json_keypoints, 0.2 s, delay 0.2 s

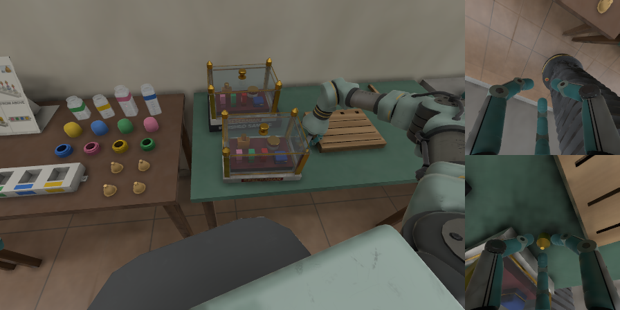R 499 -476 29, 3 14 -99, -96 -26 -7, 34, tips 0 -25 146, 21 13 146, -22 13 147. L 299 344 273, 0 0 -100, 67 -74 0, 34, tips 0 25 146, 21 -13 147, -22 -13 147. Base. Camera 93 -26 637, 58 -21 -79, -34 -94 0
{"right": {"points": [494.6, -492.8, 147.7, 524.6, -469.4, 30.7, 472.5, -483.3, 27.1], "thumb": [0.0, -25.1, 146.4], "index": [21.5, 12.6, 146.2], "middle": [-21.5, 12.8, 146.7]}, "left": {"points": [298.7, 344.1, 392.6, 317.1, 323.8, 272.7, 280.6, 363.9, 272.6], "thumb": [0.0, 25.2, 146.3], "index": [21.5, -12.6, 146.8], "middle": [-21.8, -12.9, 146.7]}, "base": [0.0, 0.0, 0.000]}

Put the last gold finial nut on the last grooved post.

{"right": {"points": [493.9, -493.2, 139.8, 522.1, -470.6, 22.7, 474.2, -483.4, 19.2], "thumb": [0.0, -21.1, 146.4], "index": [18.5, 10.6, 146.2], "middle": [-17.5, 10.8, 146.7]}, "left": {"points": [298.4, 344.4, 392.7, 316.8, 324.1, 272.7, 280.4, 364.1, 272.6], "thumb": [0.0, 25.3, 146.2], "index": [21.4, -12.6, 146.9], "middle": [-21.7, -12.9, 146.7]}, "base": [0.1, 0.2, 0.000]}
